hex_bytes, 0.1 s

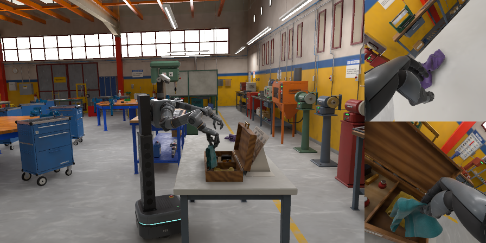R 193 425 1728, 10 100 -1, 98 -10 -15, 0, tips 15 39 124, 24 53 126, 6 53 125, -14 43 56. L 367 505 2832, 5 100 -2, -95 5 31, 39, tips 17 -19 124, 26 -75 125, 6 -75 125, -13 -40 67. Base. Camera 1429, 0 15 99, 100 3 0

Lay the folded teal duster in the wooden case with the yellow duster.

7FF7FC84D800800800FFF800800800800800800800800800800800800800800856800800800960800800800800800800800800800800800800800800800
